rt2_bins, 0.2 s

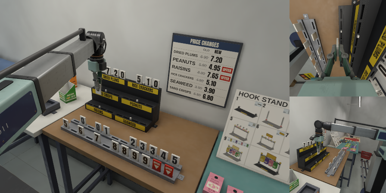R 342 -755 181, 0 1 -100, -1 -100 -1, 5. Base. Camera -296 -53 612, 41 -78 -46, -87 -49 5

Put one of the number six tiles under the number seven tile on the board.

0 144 99 128 128 128 128 255 128 128 128
